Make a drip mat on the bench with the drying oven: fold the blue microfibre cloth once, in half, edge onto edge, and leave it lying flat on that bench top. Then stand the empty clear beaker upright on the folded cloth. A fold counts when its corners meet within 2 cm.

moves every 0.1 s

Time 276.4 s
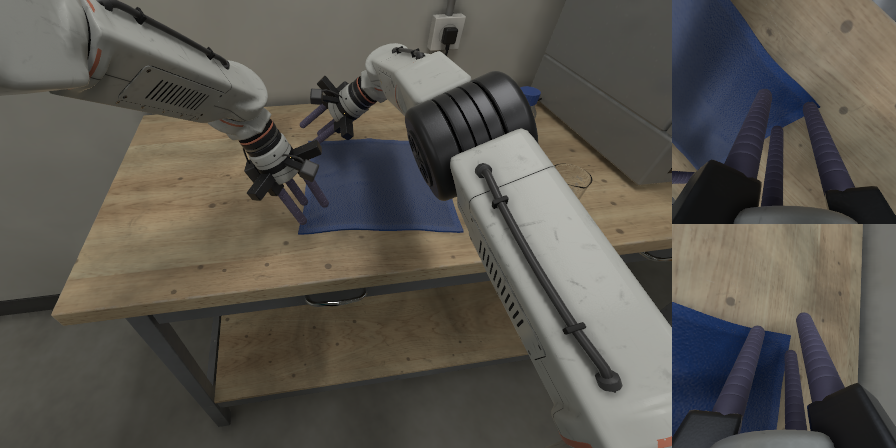C546 R486617438433571523433429523046e536549327 L491619373542591501456521413045e442511290

hold
R500500498
R500501498 L500501499
R501503499 L501503499
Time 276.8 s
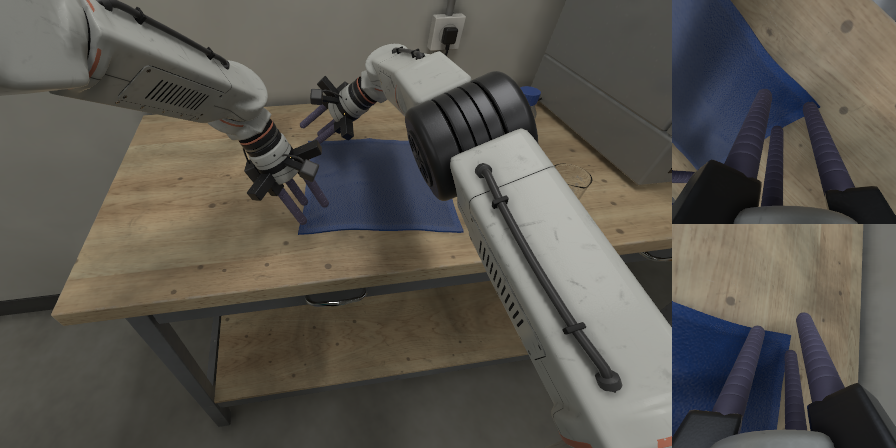C546 R486617438433571523433429523046e536549327 L491619373542591501456521413045e442511290

R501504499 L501504500
R501505499 L501505500500500499500
R500504499 L501505500
R500504499 L500504499
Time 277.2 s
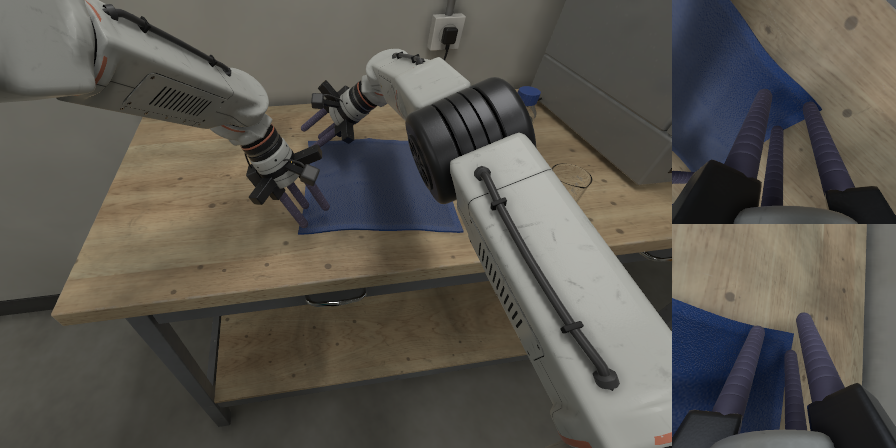C546 R487620438433571523433429523046e536551327 L491621374543590500456521413045e441512291

R501504498501500500500 L500503499
R501505498 L500504499
R500504498 L500504499
R500504498 L500504499
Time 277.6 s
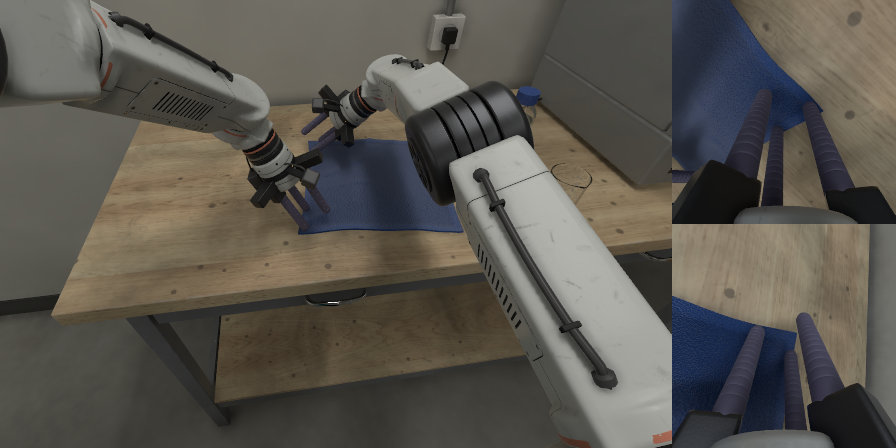C546 R487622438433571523433429523046e536552328 L491623374543590500456521413045e441513292

R500503498 L500504499
R500504498e499512503 L500504499
R500506498 L500506499
R500500499 L500500500
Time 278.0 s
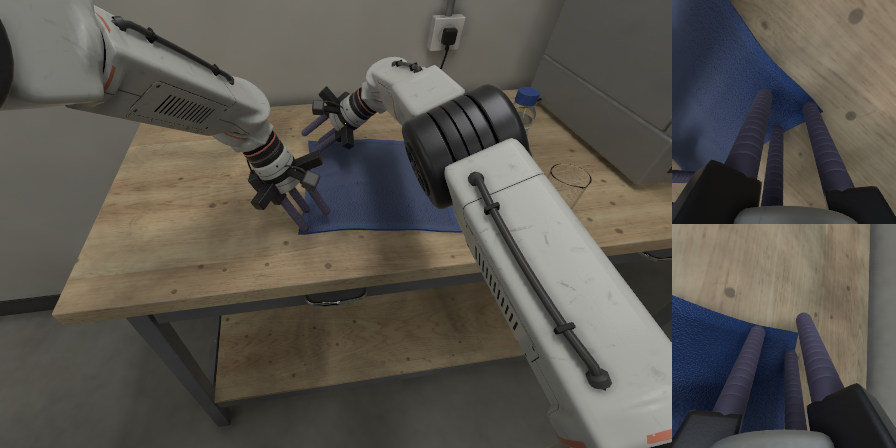C546 R487623439433570524433429522045e536553328 L491624374543590501456522413045e441514293

L500499499
hold
R500500497
hold
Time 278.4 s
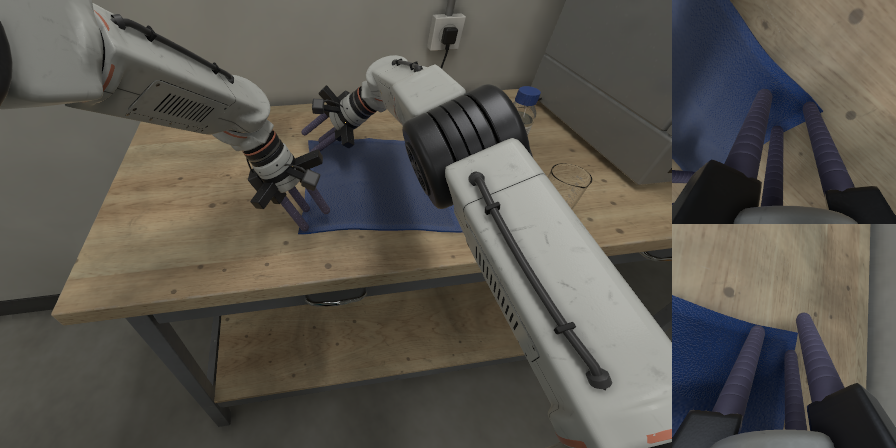C546 R487622439433571523433429523046e536553328 L491624374543590500456521413045e441513293

R500500498
R500500498500500500497 L500500499500500500494
R500502497 L500502499
R500504495500500500488 L499503500500500500490
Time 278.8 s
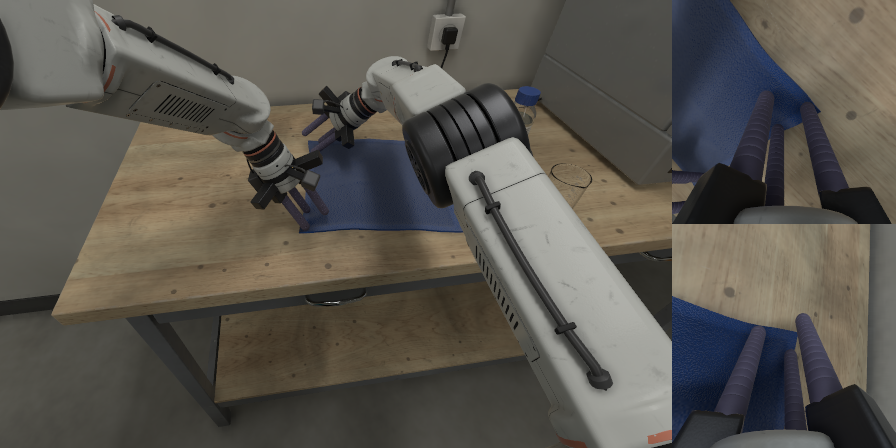C546 R487623438433570523433429523037e536553328 L491624374543590501456521413036e441514293

R500504494 L499503502500500500490
R500503494500500500490 L498503503500500500490
R500504493 L498502503500500500490
R500503493500500500490 L497503504500500500490
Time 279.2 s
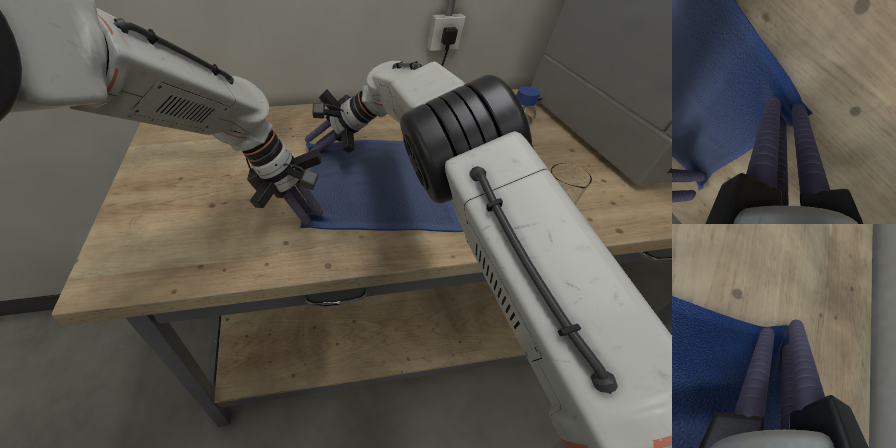C546 R487624436433570524434429522018e535550327 L490625376543590501456521413016e441515294

R500504493 L497503504500500500493
R500503494500500499486 L497503503500500500492
R500504494 L498503503500500500493
R500503495 L498502502500500500495
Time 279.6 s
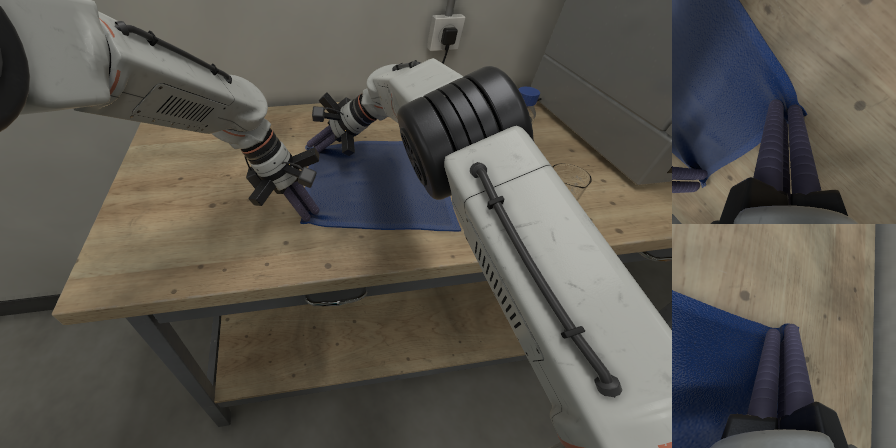C546 R487624435433570524433429522009e533548326 L490625378543590500456521413010e441516295

R500502496 L498502501500500500495
R501501497 L500500500500500500495
R503495498 L503494500
R507487498 L507487499
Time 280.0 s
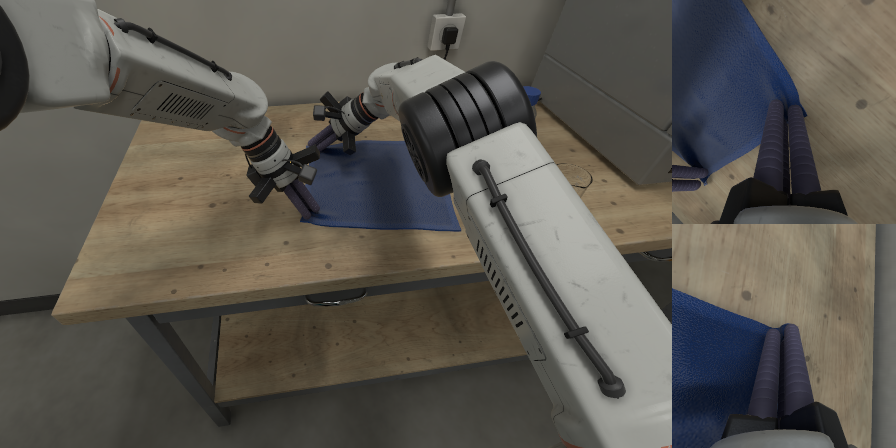C546 R488624434433571524433429523009e534546325 L490624378543590500456521413009e441516295

R511478498 L512479498
R513474498 L514475497
R509483498 L510483498
R503494499
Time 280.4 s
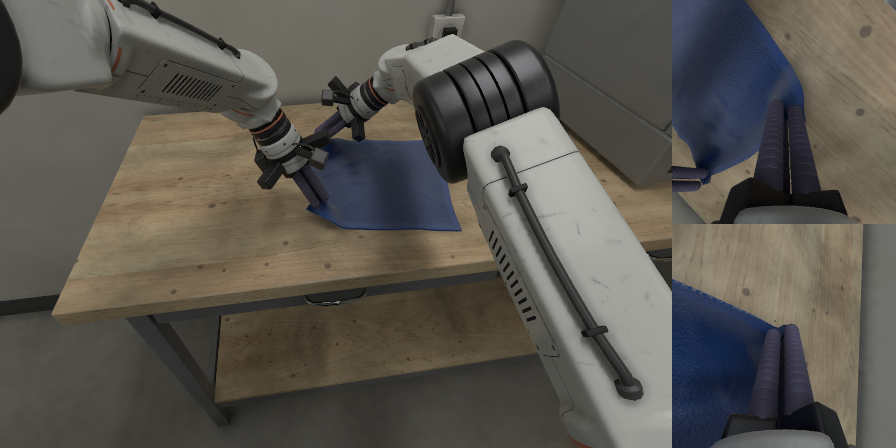C546 R492615434433571524433429523009e536541324 L495616377543590500456521413009e443513292

L500500500500500500500
hold
R500499498
hold
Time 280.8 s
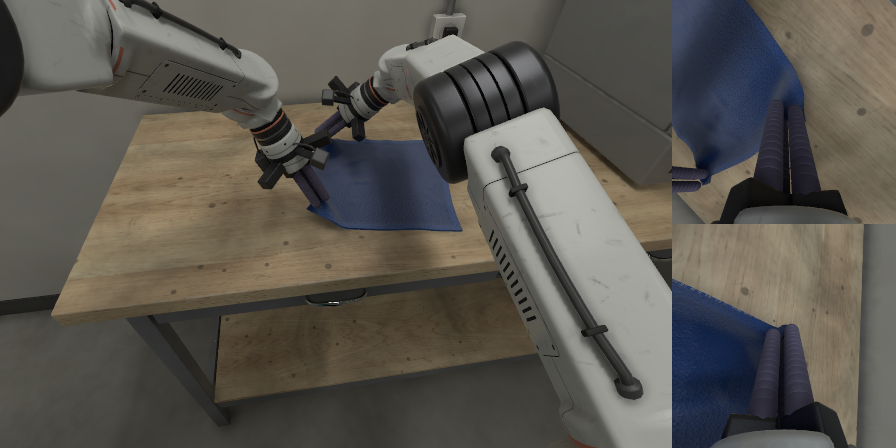C546 R492615434433571523433429523009e536542324 L495616377543590500456521413009e444513292

R500498497
hold
hold
R504493499 L504493498
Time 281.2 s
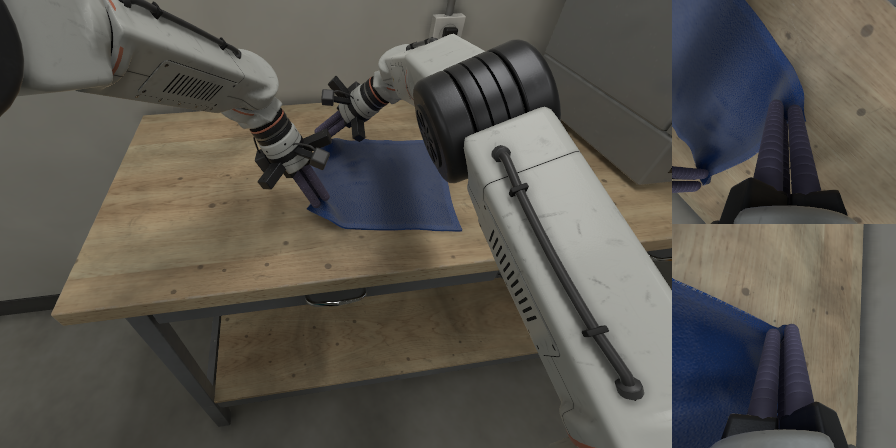C546 R492615434433571523433429523009e536541324 L495616377543590500456521413009e444513292

R509487499 L510487498
R515481498 L516481498500500499500
R519479498 L521479498500500498500
R524479500 L528480498500500496500
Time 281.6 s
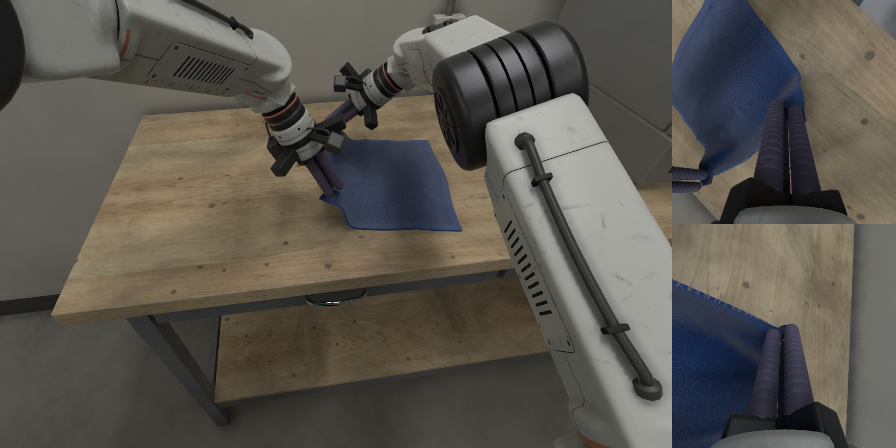C546 R500607434433571524433429523009e539537323 L503608377544590501456522413009e446511290

R529483501 L534483498500500494500
R533488501 L537488499500500492500
R534493501499499500500e519508507 L538493498500500490500
R533503500 L537502498501500489500
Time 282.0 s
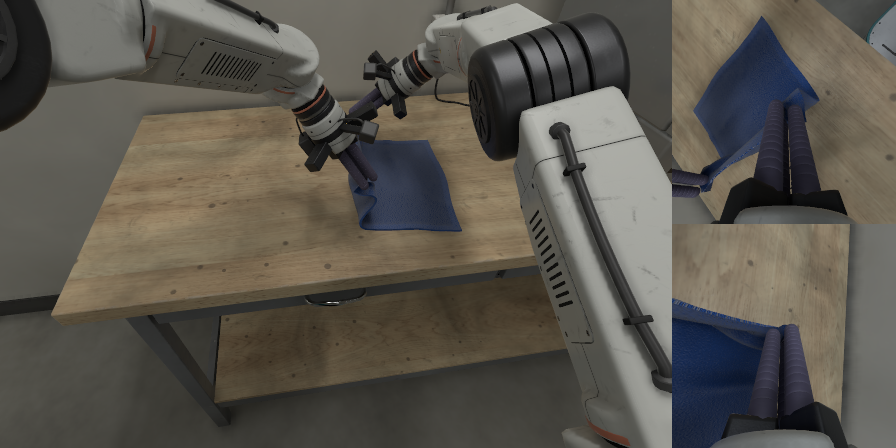C546 R512603435433571523433429523009e547536324 L518604377553585500459526413009e448513291

R531511500 L536509499501500489500
R530515500 L535515498500500490500
R530517500 L534516498500500491500
R526516500 L529515498500499492500
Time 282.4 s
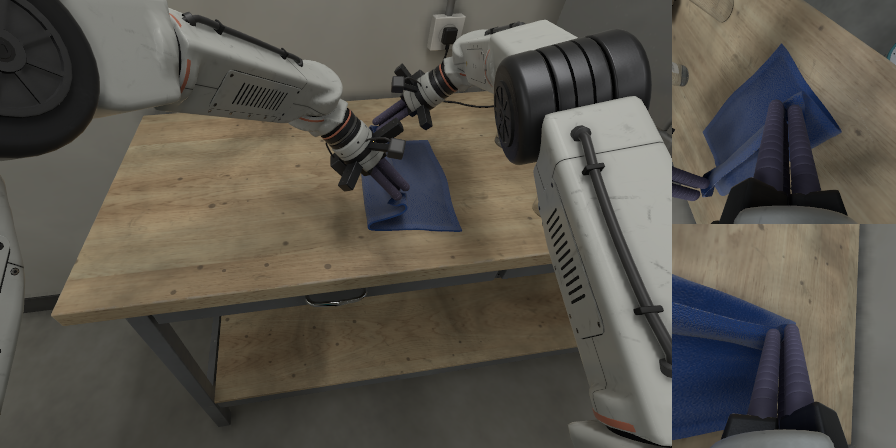C546 R526610436433571522433429523009e555539326 L534610376565576500463532413009e449520297

R521514499 L524514498501499494500
R517511498 L520511497501500496500
R515508499 L516508497
R508503499e503512504 L508503498500500499500
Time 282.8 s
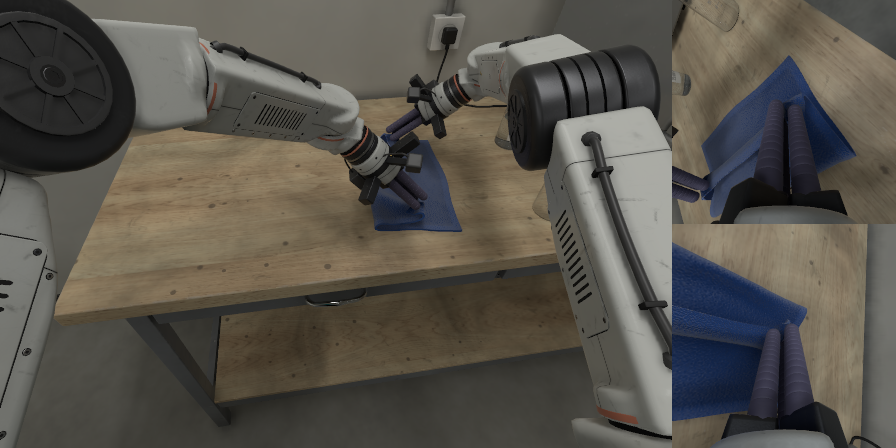C546 R535615436433571522433429523009e560542328 L543615376570572501465535413009e451525300

L502500498500500499500
hold
hold
hold
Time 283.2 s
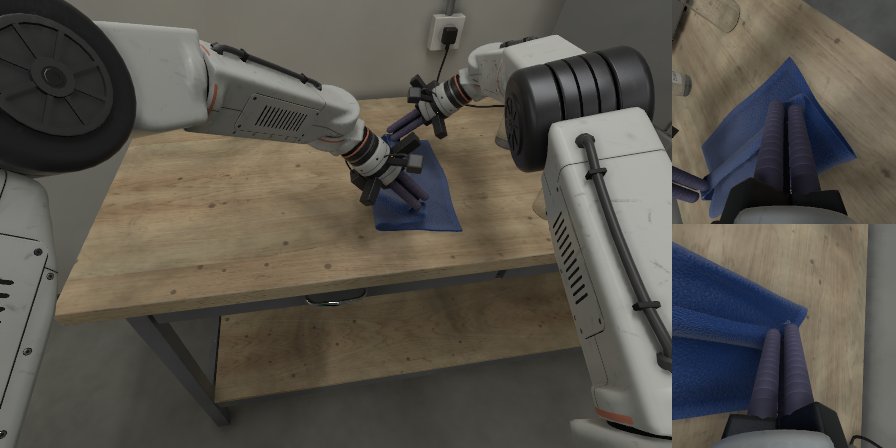C546 R535616436433571522433429523009e560543328 L544616376570571501466535413009e451525301

hold
hold
hold
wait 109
R502499498 L502499499
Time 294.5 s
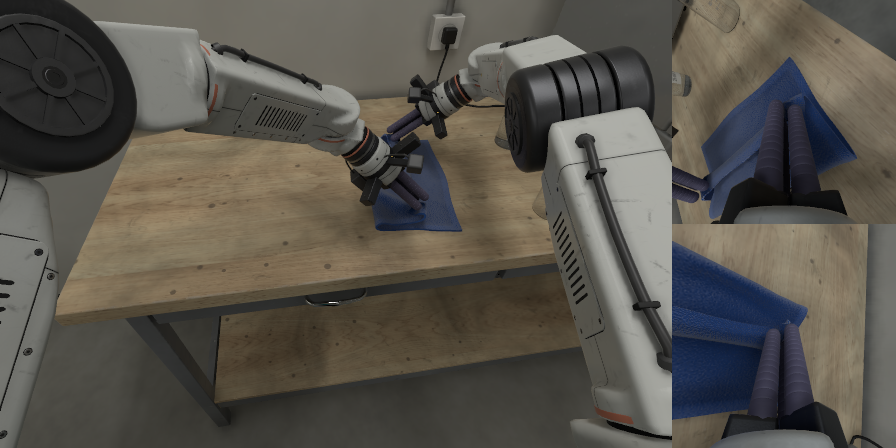C546 R535616436433571522433429523009e560543328 L544616376570571501466535413009e451525301

R506500499 L506500499
R510501499 L510502499
R512503499 L511502499
R510503499 L510502499500500499500
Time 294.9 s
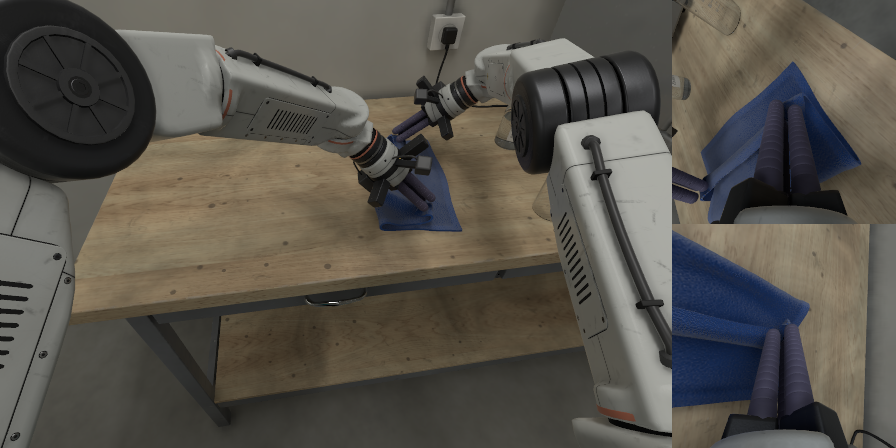C546 R540617436433571522433429523009e562544328 L548617376570571501466535413009e454527301

R507502499 L508502499
R505500500501501500500 L505502499
R503500499501501500535 L503501499500500500535
R501499498 L501499498
